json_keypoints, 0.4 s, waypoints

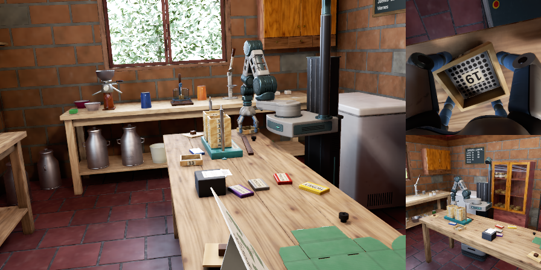R 134 -408 34, 0 0 -100, 90 43 0, 116, tips 0 -67 158, 67 0 158, 0 68 158, -67 0 158. Base. Camera 1103 1839 567, -27 -94 -22, -96 29 -5
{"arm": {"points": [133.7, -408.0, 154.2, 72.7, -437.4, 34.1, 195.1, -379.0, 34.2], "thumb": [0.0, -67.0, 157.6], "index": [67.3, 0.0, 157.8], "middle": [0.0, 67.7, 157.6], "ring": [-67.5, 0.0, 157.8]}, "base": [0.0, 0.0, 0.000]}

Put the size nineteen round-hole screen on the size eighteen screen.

{"arm": {"points": [206.0, -351.3, 276.6, 150.5, -375.8, 156.6, 261.7, -327.4, 156.6], "thumb": [0.0, -52.3, 157.6], "index": [42.9, 0.0, 156.6], "middle": [0.0, 42.4, 156.4], "ring": [-43.1, 0.0, 156.7]}}
